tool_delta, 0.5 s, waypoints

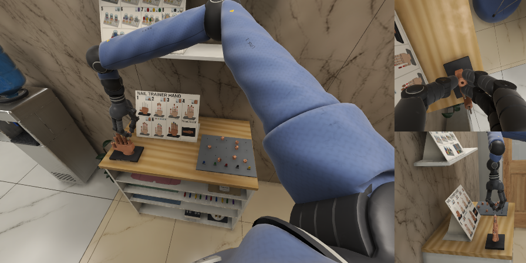R -349 543 572, -3 100 -6, -48 -6 -88, 4, tips 0 -15 176, 15 12 178, -15 12 178. Head -26 43. Camera 746, 0 69 72, 100 0 0

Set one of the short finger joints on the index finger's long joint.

R411530494500498508496t500508497i500494497m500494498 E501500
